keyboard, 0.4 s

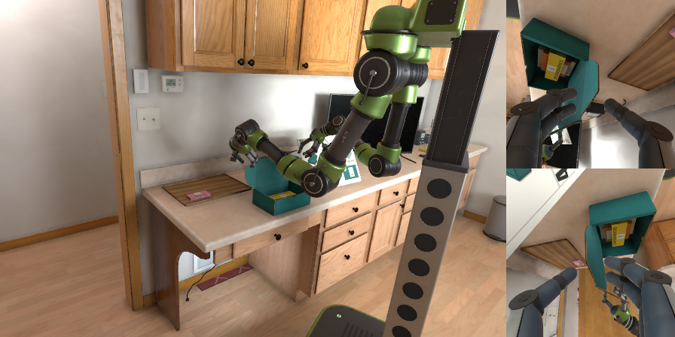R 283 430 1576, -64 71 -31, 46 3 -89, 36, tips 0 -27 146, 12 26 146, -12 26 146. L -4 426 1349, 29 79 54, -86 -3 50, 35, tips 0 27 145, 12 -26 147, -12 -26 146. Base. Camera 1413, 2 32 95, 100 -5 0

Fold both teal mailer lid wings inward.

R> a17 f19 s8 x9 thumb 0 5 0 index 0 -4 0 middle 0 -4 0 L> d8 f22 w15 x9 thumb 0 -3 0 index 0 5 0 middle 0 5 0
